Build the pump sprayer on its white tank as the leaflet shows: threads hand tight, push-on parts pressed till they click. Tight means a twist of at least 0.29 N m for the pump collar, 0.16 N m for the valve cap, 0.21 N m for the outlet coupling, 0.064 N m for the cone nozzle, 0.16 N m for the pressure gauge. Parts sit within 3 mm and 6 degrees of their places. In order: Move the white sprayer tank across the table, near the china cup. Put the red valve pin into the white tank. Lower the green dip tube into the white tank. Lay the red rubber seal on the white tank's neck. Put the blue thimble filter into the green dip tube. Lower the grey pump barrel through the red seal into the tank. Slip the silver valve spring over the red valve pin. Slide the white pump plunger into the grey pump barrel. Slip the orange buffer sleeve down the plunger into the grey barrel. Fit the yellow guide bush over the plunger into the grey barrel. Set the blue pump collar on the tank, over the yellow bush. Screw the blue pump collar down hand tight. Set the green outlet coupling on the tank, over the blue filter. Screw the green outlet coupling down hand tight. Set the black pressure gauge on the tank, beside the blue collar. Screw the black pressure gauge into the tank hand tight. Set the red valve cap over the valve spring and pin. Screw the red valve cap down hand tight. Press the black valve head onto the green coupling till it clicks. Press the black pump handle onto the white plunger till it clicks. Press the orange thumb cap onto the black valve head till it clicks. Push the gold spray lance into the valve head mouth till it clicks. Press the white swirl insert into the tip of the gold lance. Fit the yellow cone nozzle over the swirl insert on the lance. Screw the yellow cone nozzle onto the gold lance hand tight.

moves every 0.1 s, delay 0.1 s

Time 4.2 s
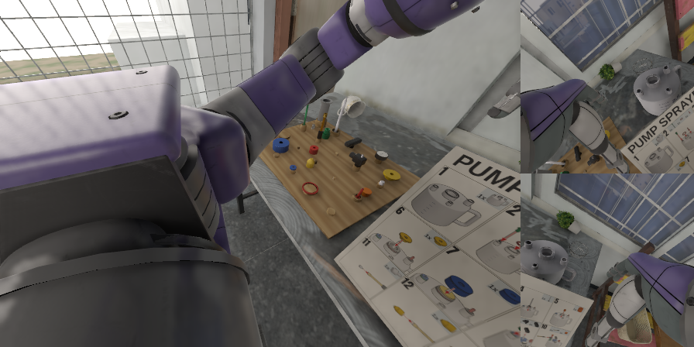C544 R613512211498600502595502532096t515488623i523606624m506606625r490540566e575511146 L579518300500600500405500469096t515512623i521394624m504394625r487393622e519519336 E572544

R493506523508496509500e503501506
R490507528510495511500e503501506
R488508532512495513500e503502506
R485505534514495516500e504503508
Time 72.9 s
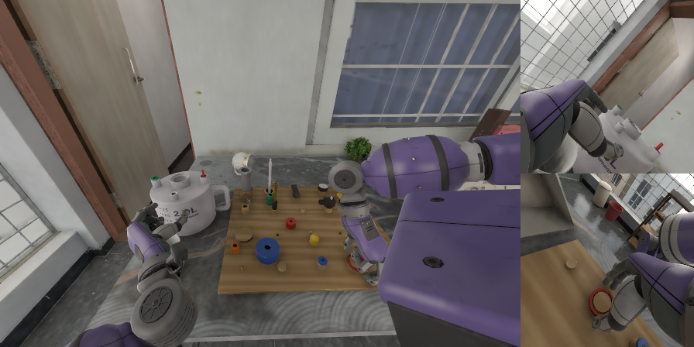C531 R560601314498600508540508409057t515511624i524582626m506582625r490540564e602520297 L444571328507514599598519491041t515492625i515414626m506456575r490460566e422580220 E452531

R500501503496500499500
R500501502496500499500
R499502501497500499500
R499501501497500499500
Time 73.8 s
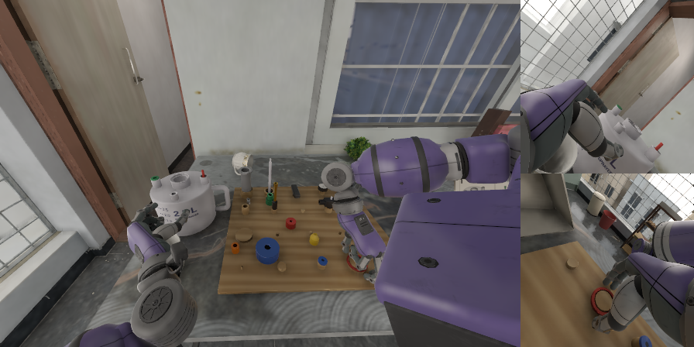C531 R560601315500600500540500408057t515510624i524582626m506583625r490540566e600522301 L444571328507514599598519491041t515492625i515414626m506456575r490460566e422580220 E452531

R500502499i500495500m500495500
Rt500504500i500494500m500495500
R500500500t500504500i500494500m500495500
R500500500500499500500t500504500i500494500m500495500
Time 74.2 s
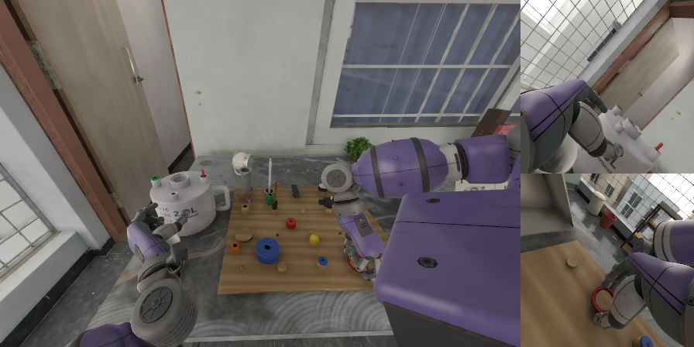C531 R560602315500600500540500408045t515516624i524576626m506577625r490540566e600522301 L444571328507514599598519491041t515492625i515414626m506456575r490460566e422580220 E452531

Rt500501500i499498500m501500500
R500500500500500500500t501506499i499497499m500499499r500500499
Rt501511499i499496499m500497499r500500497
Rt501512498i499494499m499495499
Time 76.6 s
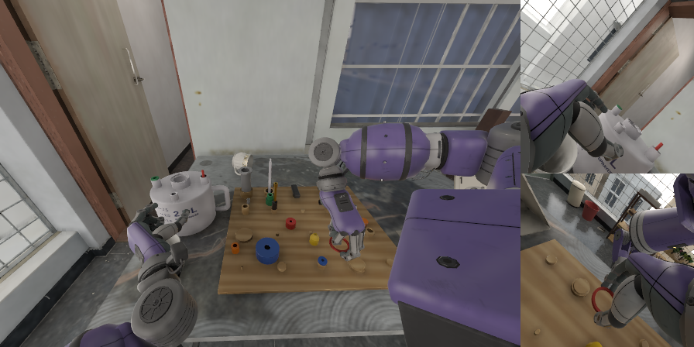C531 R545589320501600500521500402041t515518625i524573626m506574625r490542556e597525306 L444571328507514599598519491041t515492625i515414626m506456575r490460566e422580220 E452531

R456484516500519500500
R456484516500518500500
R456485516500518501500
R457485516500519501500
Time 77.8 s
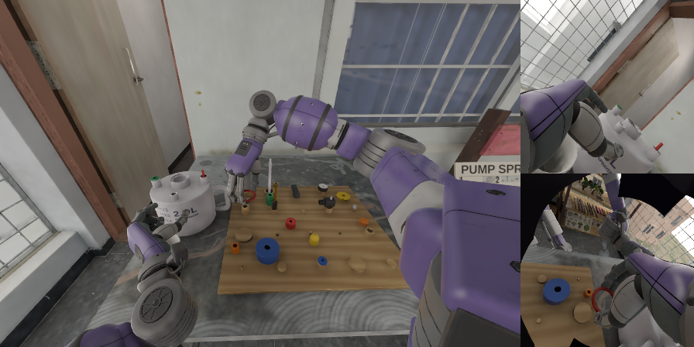C531 R487568342501600499440500420041t515518625i524573626m506574625r490542556e562536329 L444571328506514599598519491041t515492625i515414626m506456575r490460566e422580220 E452531

R458485516501518501500e471495507
R457484516501518500500e469492506
R456485517501518500500e468492504
R456485517501519501500e468491503
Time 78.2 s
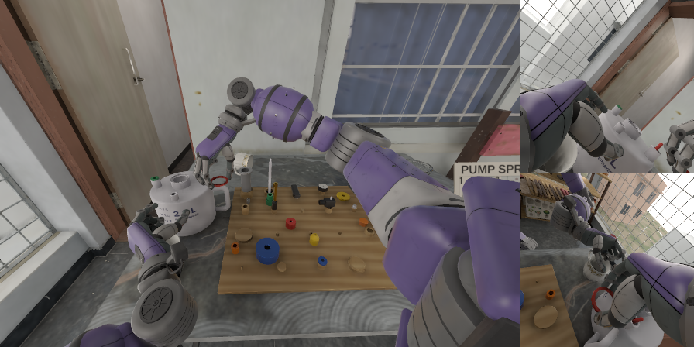C531 R468561349500600499421500439041t515518625i524573626m506574625r490542556e548534333 L444571328506514599598519491041t515492625i515414626m506456575r490460566e422580220 E452531

R457486517501519501500
R458493516501518500500
R458499516501517500500
R464507514502515500500
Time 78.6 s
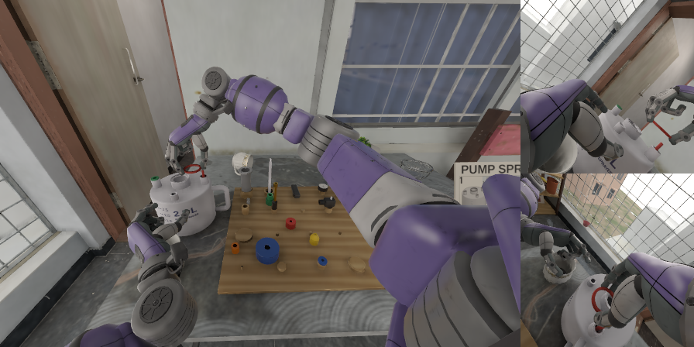C531 R447556356500600499406500466041t515518625i524573626m506574625r490542556e529530333 L444571328506514599598519491041t515492625i515414626m506456575r490460566e422580220 E452531

R472514512502512501500
R483517508501508501500
R492517505501504500500
R497511502501502500500
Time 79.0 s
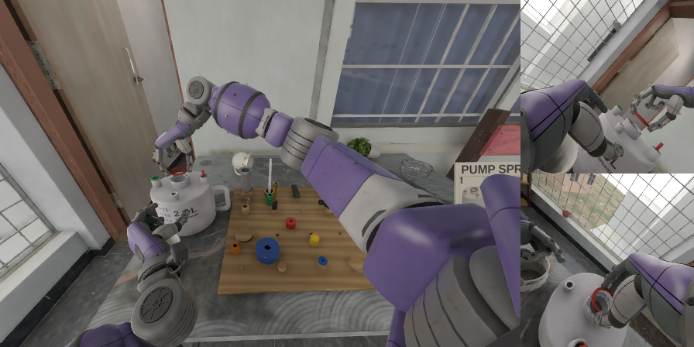C531 R438562360500600499402500478041t515518625i524573626m506574625r490542556e522532332 L444571328507514599598519491041t515492625i515414626m506456575r490460566e422580220 E452531

hold
Rt502512498r499501500
hold
R500501501
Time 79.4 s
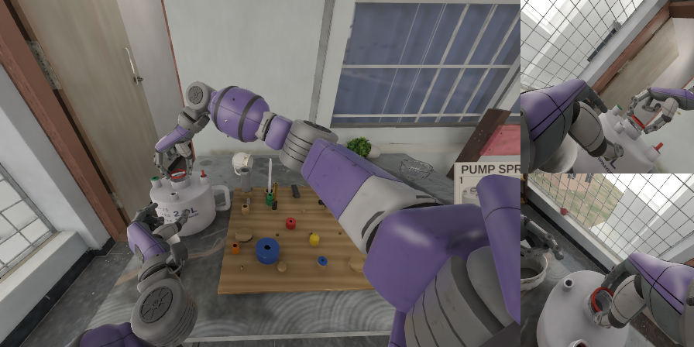C531 R438563360500600500402500479041t515518625i524573626m506574625r490543556e523533332 L444571328507514599598519491041t515492625i515414626m506456575r490460566e422580220 E452531

R500505502
R500508502499500499500
hold
R500502500
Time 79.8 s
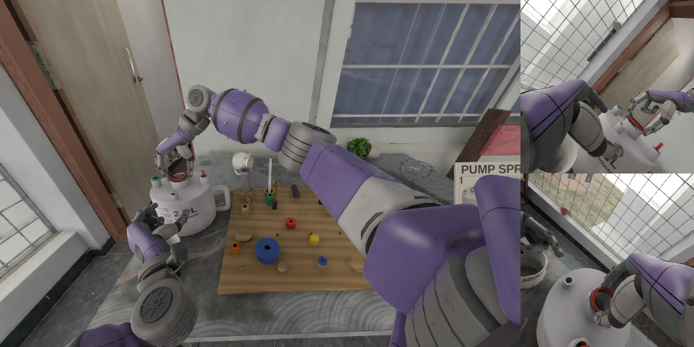C531 R438565361500600499402500479041t516517625i524573626m506573625r489543556e522533332 L444571328507514599598519491041t515492625i515414626m506456575r490460566e422580220 E452531

hold
hold
Rt500506499i499497499m500498499
R500502501t500501500i500500501m500499500
Rt500499500i500501500m500501500
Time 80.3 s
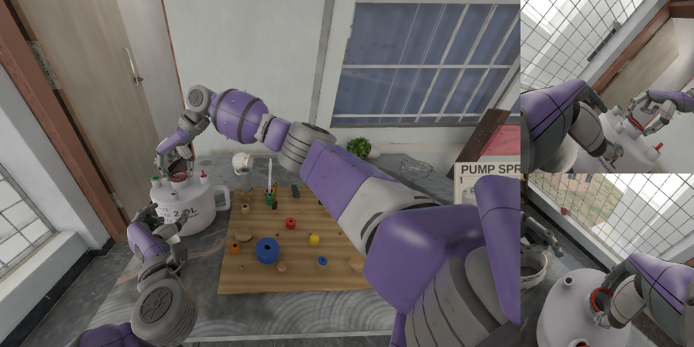C531 R438565361500600499402500479042t516516625i524573626m506573624r489543556e522533332 L444571328507514599598519491041t515492625i515414626m506456575r490460566e422580220 E452531

Rt500499500i500502500m500502501
Rt500499500i500503500m500503501
Rt500498500i500503500m500504501
Rt500493500i500509500m500511501r500498504
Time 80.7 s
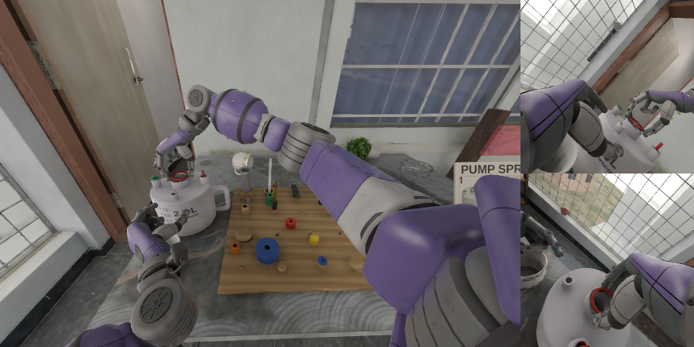C531 R438565361500600499402500479046t516514625i524576626m506574624r489543556e522533332 L444571328507514599598519491041t515492625i515414626m506456575r490460566e422580220 E452531

Rm500513501r501497506
R500501500t500497499i500505499m500509500r501497507
Rt500501500m500501500r500499506
R500499500r500500504
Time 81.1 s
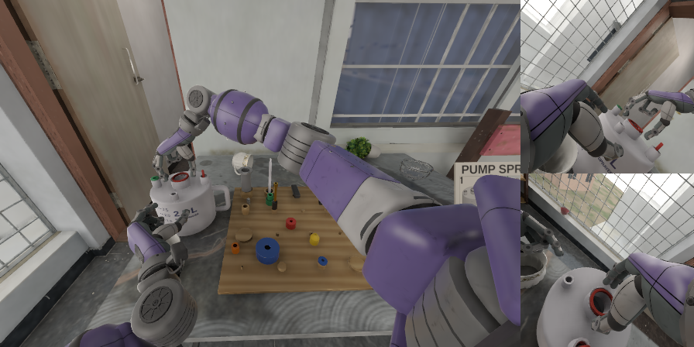C531 R438566361501600499402500479061t516509624i524583626m506586625r490540562e522533332 L444571328507514599598519491041t515492625i515414626m506456575r490460566e422580220 E452531

R499498500m500498500
R497498499i499500500r500500501
R497499499
R498500499
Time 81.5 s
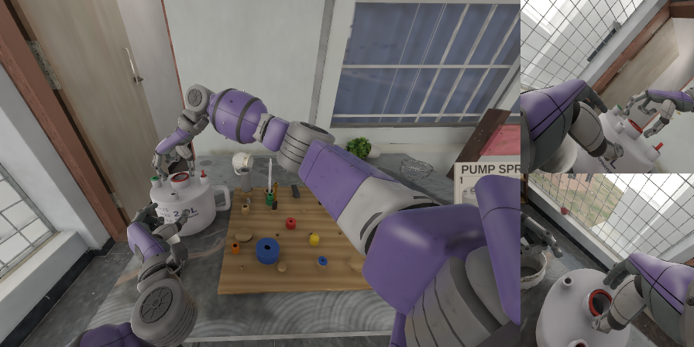C531 R437565360501600499402500479058t516510625i524583625m506584625r490540566e521533332 L444571328507514599598519491041t515492625i515414626m506456575r490460566e422580220 E452531

R498500499
hold
R499500500
hold
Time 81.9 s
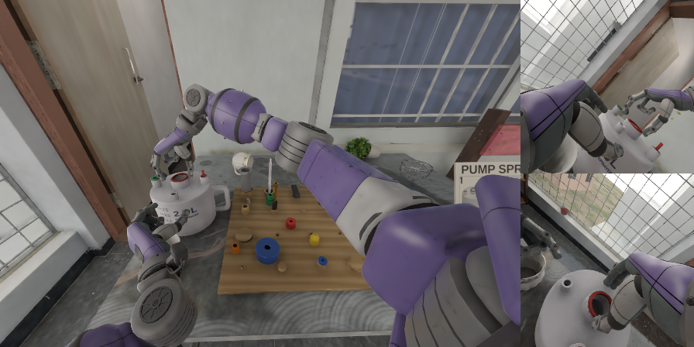C531 R437565360501600499402500479058t516510625i523583625m506584625r490540566e520533332 L444571328507514599598519491041t515492625i515414626m506456575r490460566e422580220 E452531

hold
R502494500t499503500i500496500m500497500
R505488499t499504500i500495500m500495500
R510483496500499500500t499500500i501500500m500499500e510490502
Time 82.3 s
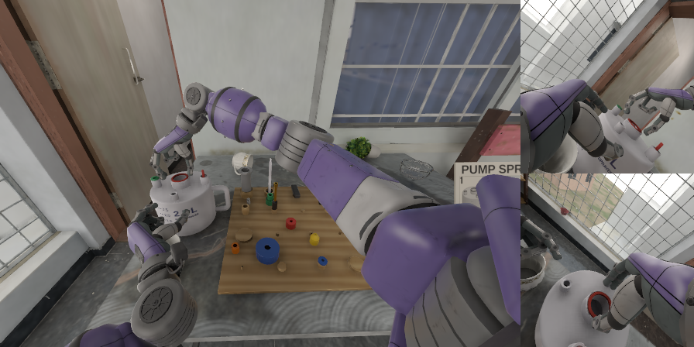C531 R437563360500600499402500479055t515511625i523581625m506582625r490540566e521533332 L444571328507514599598519491041t515492625i515414626m506456575r490460566e422580220 E452531

R516482494500498500500t500504500i500498500m500498500
R523486491500498500500t500501500i500499500m500498500
R529495487500497500500t500502500m500498500
R537504483500496500500t501507499i500496500m500496499r500500499
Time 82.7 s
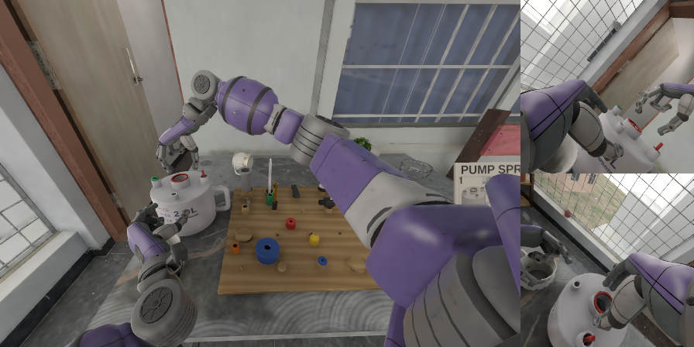C531 R445557357500600500403500476050t515514625i524579625m506579625r490540566e528530333 L444572328507514599598519491041t515492625i515414626m506456575r490460566e422580220 E452531

R542512481499496500500t500501500i500499500m500499500r500500501
R544516480499495500500m500501500
R544517480499495500500i500502500r500500501e550504492
R544518480499495500500m500501500
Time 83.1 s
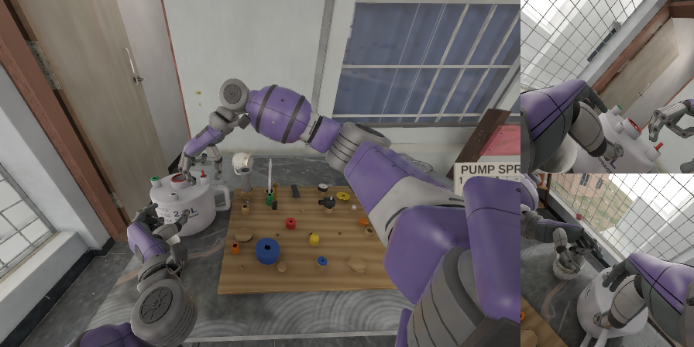C531 R466563347500600500405500469048t515516625i524578625m506579625r490540566e554534332 L444571328507514599598519491041t515492625i515414626m506456575r490460566e422580220 E452531

R545519479499495500500
R544518480499496499500
R544518480500496499500
R545518479500495500500
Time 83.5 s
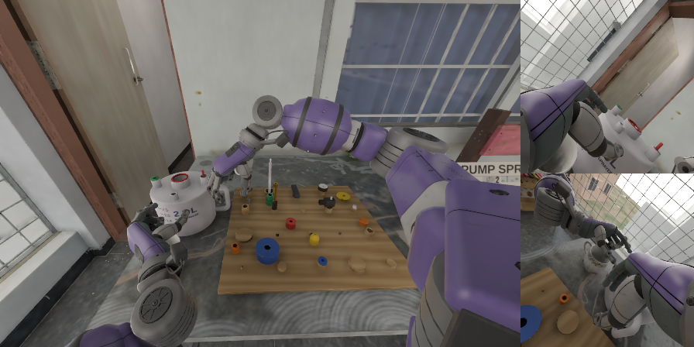C531 R483570339500600500407500464048t515515625i524579625m506579625r490540566e569535327 L444571328507514599598519491041t515492625i515414626m506456575r490460566e422580220 E452531

R544518480499495500500
R544518481499495500500
R544518480499495500500
R545518479499496499500e533489467
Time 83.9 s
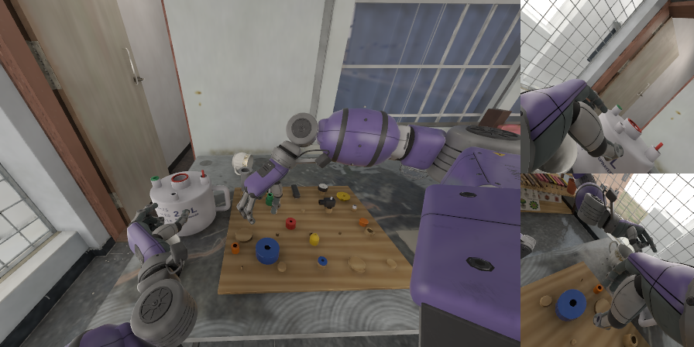C531 R505579329500600500410500456048t515515625i524579625m506579625r490540566e592528311 L444571328507514599598519491041t515492625i515414626m506456575r490460566e422580220 E452531

R544517480500496499500
R544517480500495500500
R543518480499495500500
R540516482499496499500
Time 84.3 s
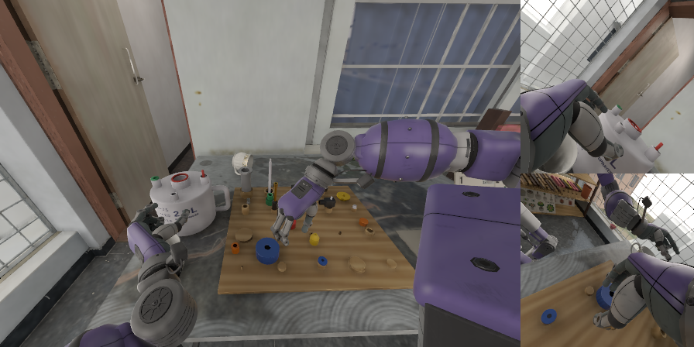C531 R525587320500600500413500450048t515515625i524579625m506579625r490540566e604523295 L444571328507514599598519491041t515492625i515414626m506456575r490460566e422580220 E452531

R534513485500497499500
R525510488500497500500
R518507492
R509504497499499499500
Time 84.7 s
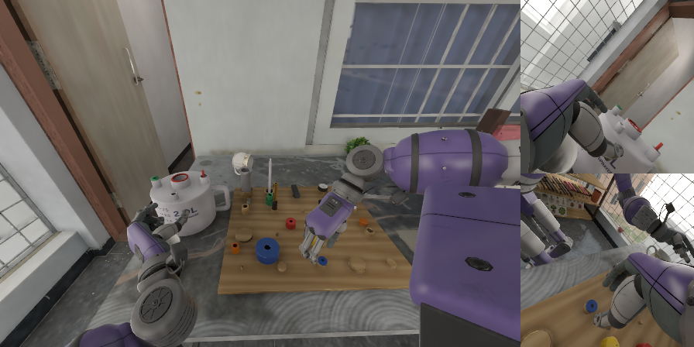C531 R536591315499600500415500447048t515515625i524579625m506579625r490540566e608521287 L444571328507513599598519491041t515492625i515414626m506456575r490460566e422580220 E452531

R502501499
hold
hold
R499506501t500503500i500497500m500498500
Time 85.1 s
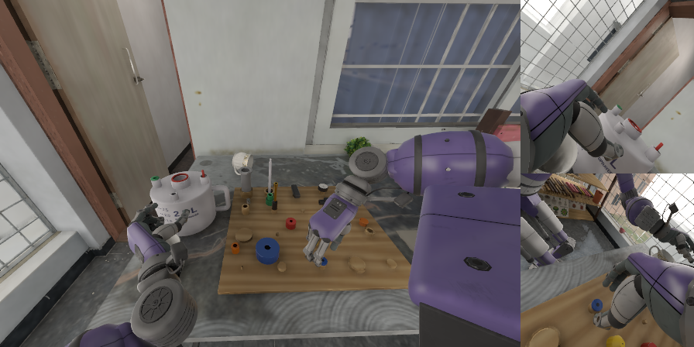C531 R537592314500600500415500447048t515515625i524579625m506579625r490540566e608520286 L444571328507514599598519491041t515492625i515414626m506456575r490460566e422580220 E452531

R499511501t500506500i500495500m500495500
R499512500
R499511500t500505499i500495500m500495500
R500510500t500505499i500495500m500495500e500505502
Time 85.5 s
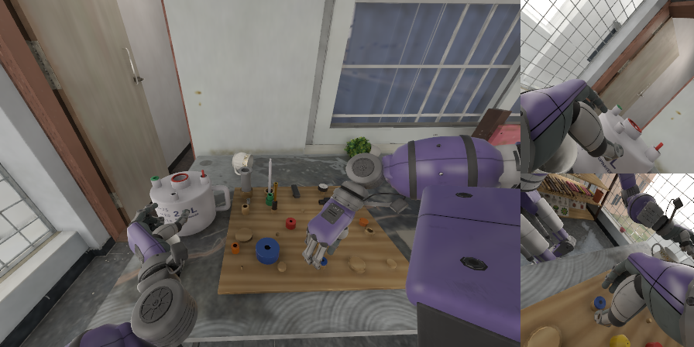C531 R537596315500600499415500447039t515521625i524574625m506574625r490540566e608521287 L444571328507514599598519491041t515492625i515414626m506456575r490460566e422580220 E452531

R500508500t500504500i500495500m500495500
R500505500i500495500m500495500
Rt500503500i500495500m500495500
Rt500504500i500495500m500495500
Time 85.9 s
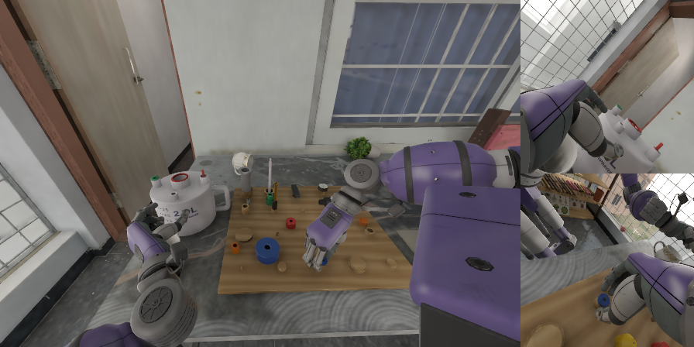C531 R537599315500600500415500447028t515525624i524568625m506568625r490540566e607522288 L444571328507514599598519491041t515492625i515414626m506456575r490460566e422580220 E452531

Rt500504500i500495500m500495500
Rt500504500i500495500m500495500
Rt500504500i500495500m500495500
Rt500499500i500499500m500495500
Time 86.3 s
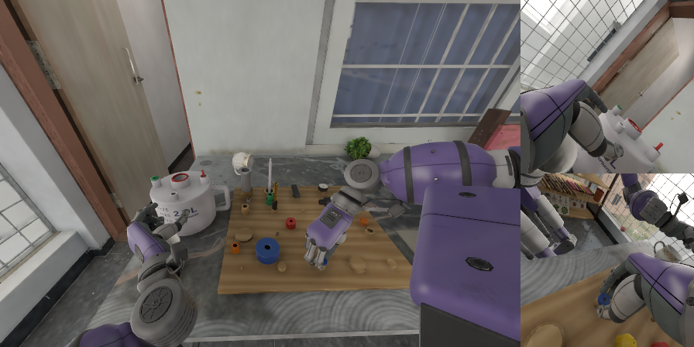C531 R537599315500600500415500447018t515529625i524562626m506562625r490540566e607522288 L444571328507514599598519491041t515492625i515414626m506456575r490460566e422580220 E452531

Rt500499500i500501500m500495500
Rt500504499i500497499m500500499
Rt501511498i499495499m500499499r500500498
R500499500t501509498m500500499r500500497
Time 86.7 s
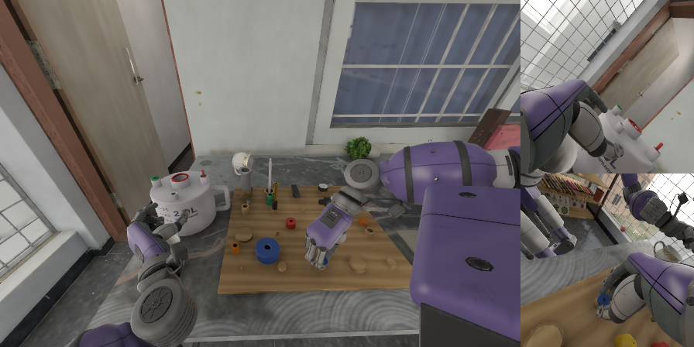C531 R537599315500600500415500447016t515529624i524561626m506560625r490540566e607522288 L444571328507514599598519491041t515492625i515414626m506456575r490460566e422580220 E452531

R500493500m500498499r500500497
R499487500t501508498i499495498m500497498r500500497
R497481501i499494498m500496498r500500497
R493478503500501500500r500500497
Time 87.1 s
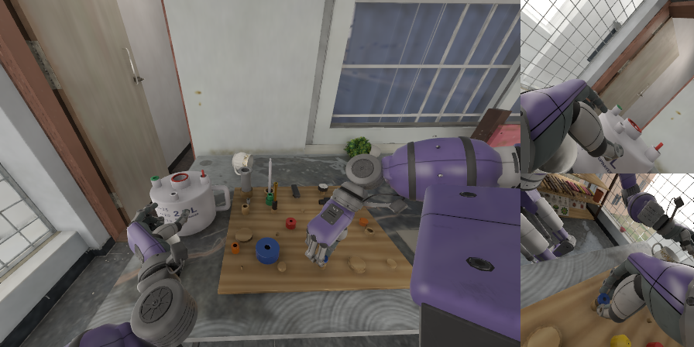C531 R536595315500600500415500447015t515530624i524561626m507560625r490540562e608521287 L444571328507514599598519491041t515492625i515414626m506456575r490460566e422580220 E452531

R483480507500503500500t501509497r500500497
R472482510500505500500r500501497
R462484514500507500500r500501497
R455484517500508500500i499494498
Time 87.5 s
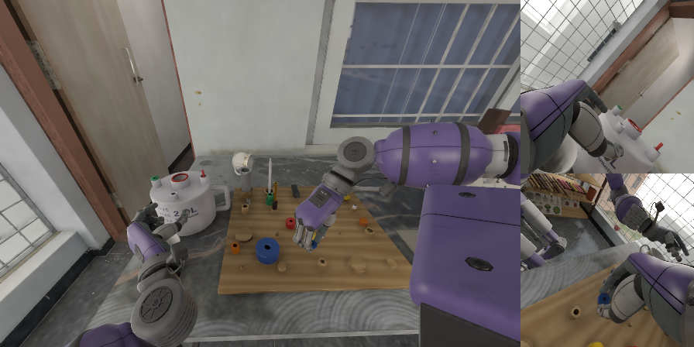C531 R527586318501600500413500452015t515530624i524561626m507559625r490541558e606521291 L444571328507514599598519491041t515492625i515414626m506456575r490460566e422580220 E452531

R451484519500508501500t501510498r500501498
R452484518500508501500t501511498i499493498m499496499
R452483518501509500500t501512497r500502499
R451483518501509500500
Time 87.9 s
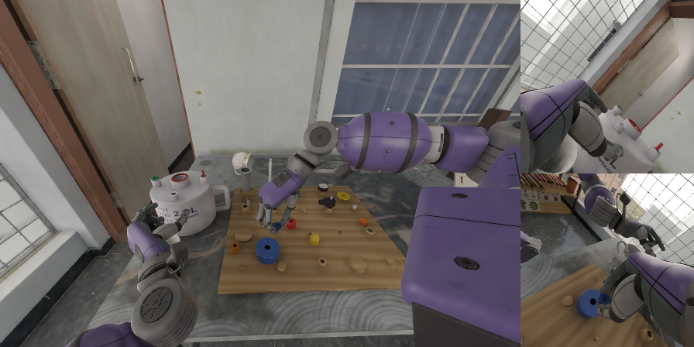C531 R506579326501600499407500463015t515530624i524561625m506559625r490542556e596526307 L444571328506514599598519491041t515492625i515414626m506456575r490460566e422580220 E452531

R451483519500509501500
R452483519500508501500i499492498
R452483519501508500500e456511528
R453484518501509500500e456505523
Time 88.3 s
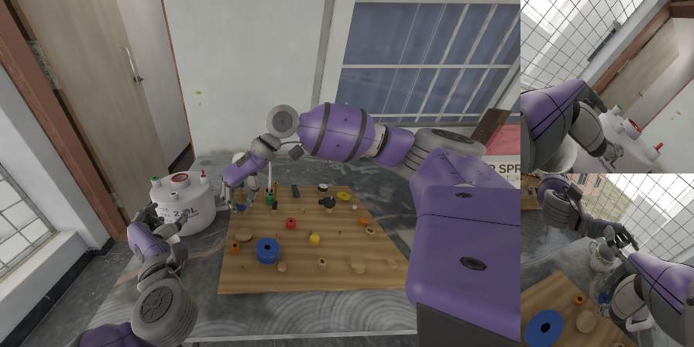C531 R482570335501600499403500476014t515531624i524561626m506559625r490543556e574535324 L444571328506514599598519491041t515492625i515414626m506456575r490460566e422580220 E452531

R453483518501509501500
R452483518501508500500
R453484518501508500500
R453485518501508501500
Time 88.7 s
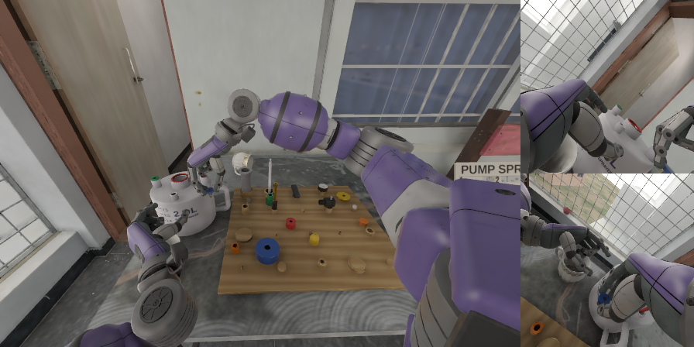C531 R463564342501600499401501487014t515531624i525561626m506560625r490543556e558536331 L444571328506514599598519491041t515492625i515414626m506456575r490460566e422580220 E452531

R452485519501509500500
R451485520501509500500e448488503
R451489519502508500500e452487498
R452492519502508500500
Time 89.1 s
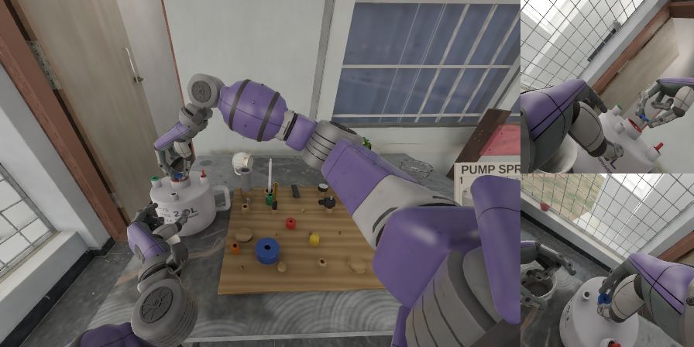C531 R442557350501600498400501501014t515531624i525561626m506560625r490543556e535533334 L444571328506514599598519491041t515492625i515414626m506456575r490460566e422580220 E452531

R456496518501508500500
R463499515501507501500
R474504511502505501500
R484508508502503500500
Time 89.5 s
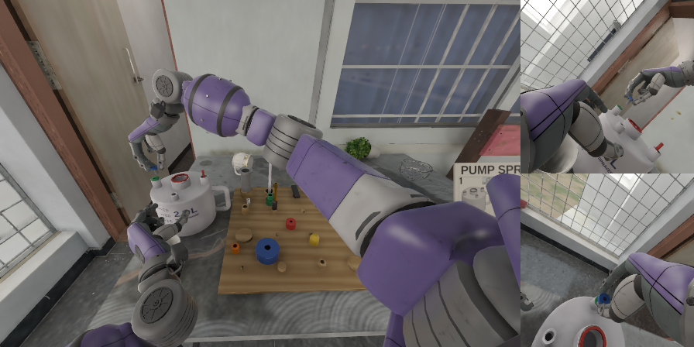C531 R423556357500600498401501512014t515531624i525561626m506560625r490543556e514529330 L444572328506514599598519491041t515492625i515414626m506456575r490460566e422580220 E452531

R493506505t502511497i498492497
R498503503
hold
hold
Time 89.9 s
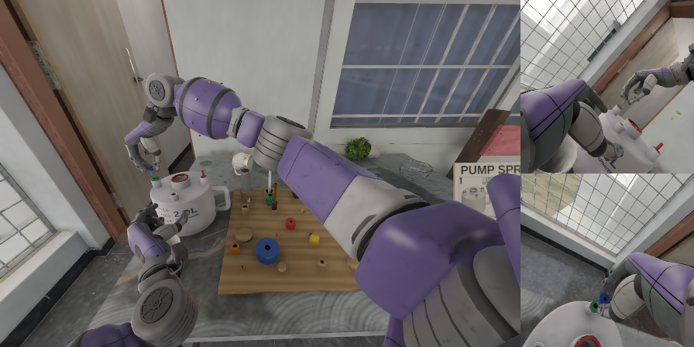C531 R420558359501600500401501513014t515531624i524561626m506560625r490543556e509530329 L444572328507514599598519491041t515492625i515414626m506456575r490460566e422580220 E452531

R501503501500500502500
R502506501500500504500
R502508500499500503500
R501508500
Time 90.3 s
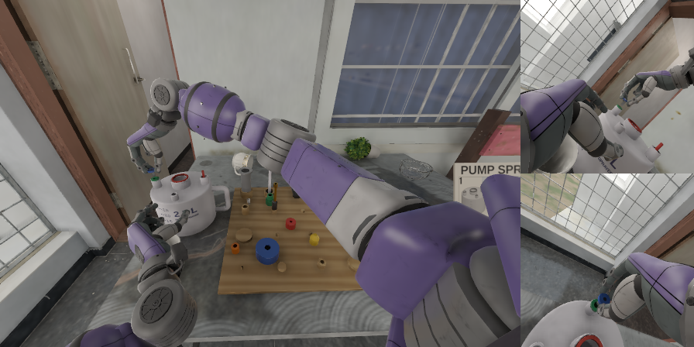C531 R421560359497600500401497513014t515531624i524561626m506559625r490543556e511531329 L444572328507514599598519491041t515492625i515414626m506456575r490460566e422580220 E452531

R500507500500500501500
R500507500
R500507500
R500507500
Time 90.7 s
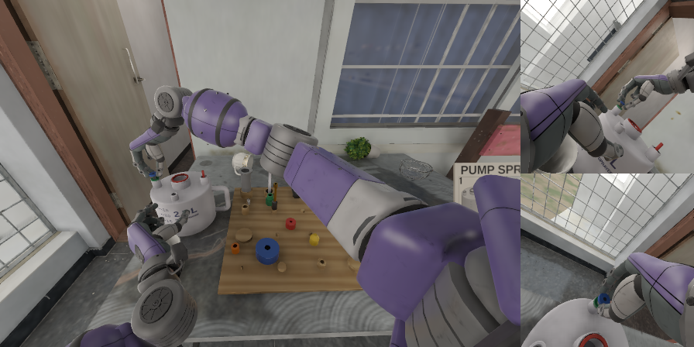C531 R421563359496600499401496513014t515531624i524561626m506559625r490543556e513534330 L444572328507514599598519491041t515492625i515414626m506456575r490460566e422580220 E452531

hold
hold
hold
Rt501505499i499496499m500498499
Rt499500500i500499500m500499500
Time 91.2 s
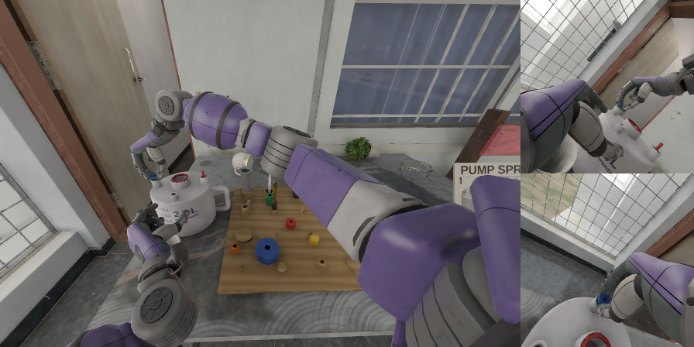C531 R421564359496600499401496513015t515531624i524561626m506560625r490543556e513535330 L444572328507514599598519491041t515492625i515414626m506456575r490460566e422580220 E452531

Rt500499500i500501500m500501500
Rt500499500i500502500m500502500
Rt500499500i500503500m500503500
Rt500498500i500503500m500503500
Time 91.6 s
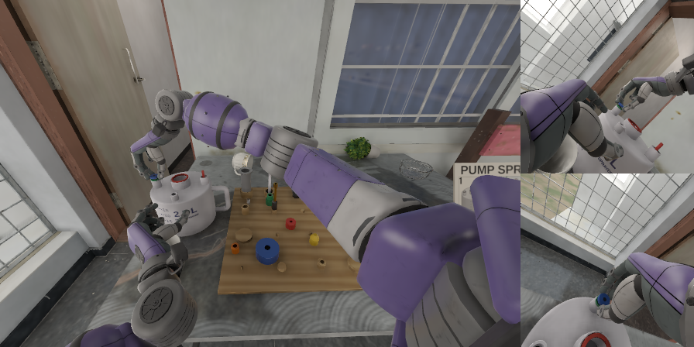C531 R421564359496600499401496513018t514529625i524563626m506561625r490543556e513535330 L444572328507514599598519491041t515492625i515414626m506456575r490460566e422580220 E452531

Rt501493500i500508500m500509500r500498504
Rt501495500r500499505
Rr500499505
Rt500501500i500499500m501500500r500499505
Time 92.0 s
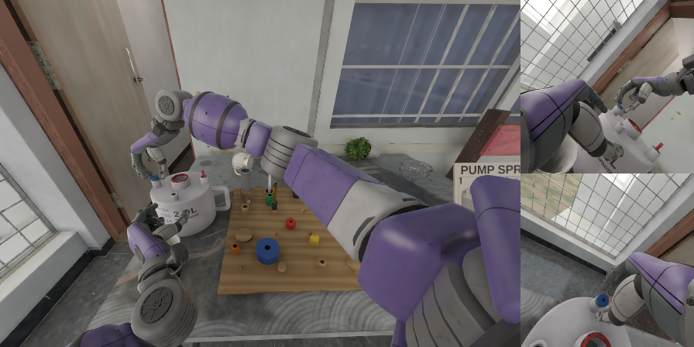C531 R421564359496600499401496513032t515523625i524571626m506570625r490542560e513535330 L444572328507514599598519491041t515492625i515414626m506456575r490460566e422580220 E452531

R501497501t500496500i499503500m500504500r500499505
R502491501t500490500i499509500m500510500r500499504
R507487503t500485500i500515500m500515500
R514487507500500499500t500483500i500517500m500517500
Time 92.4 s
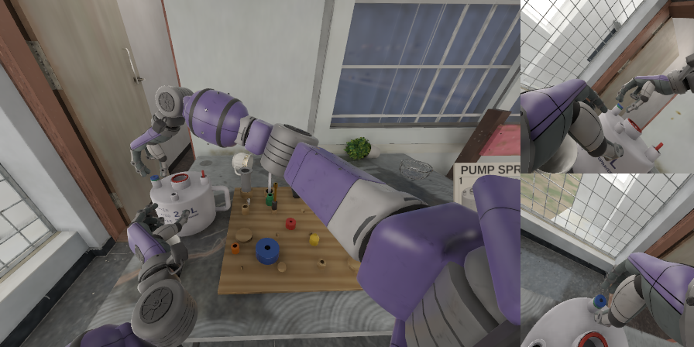C531 R422561359496600499401496513050t515515625i523579626m506579625r490540566e514533330 L444572328507514599598519491041t515492625i515414626m506456575r490460566e422580220 E452531

R524489512t500485500i500515500m500515500e518493505
R535492516i500509499e529495507
R542495519
R544499520500500499500
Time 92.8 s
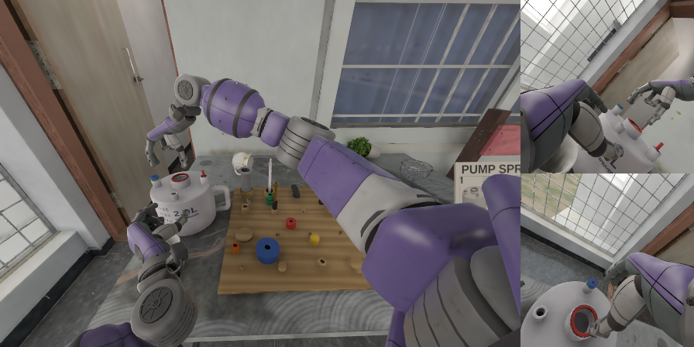C531 R434557365497600500401497514078t515500625i524594626m506594625r490540566e521531332 L444571328507514599598519491041t515492625i515414626m506456575r490460566e422580220 E452531

R545506520
R545510521500500499500
R545513521
R544514520500500499500
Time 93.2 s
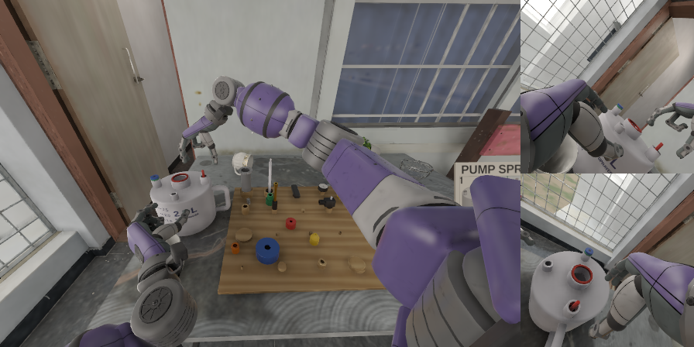C531 R456561375498600500401498513080t515500625i524594625m506594625r490540566e539534334 L444571328507514599598519491041t515492625i515414626m506456575r490460566e422580220 E452531

R545514520500500498500
R544513520e525501497
R542513519e523500497
R537511517
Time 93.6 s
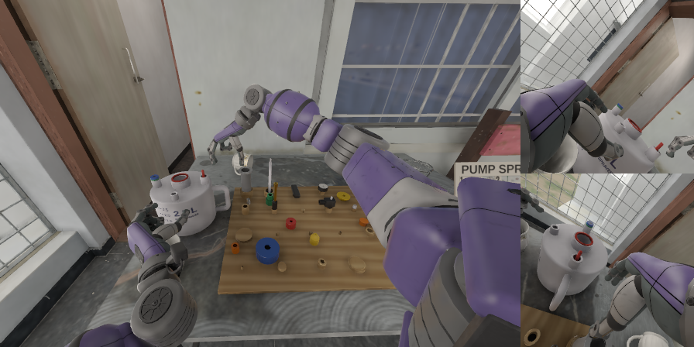C531 R473566383499600500401499514080t515500625i524594625m506594625r490540566e548535333 L444571328507514599598519491041t515492625i515414626m506456575r490460566e422580220 E452531

R530509514500500499500
R521506510
R511504505
hold
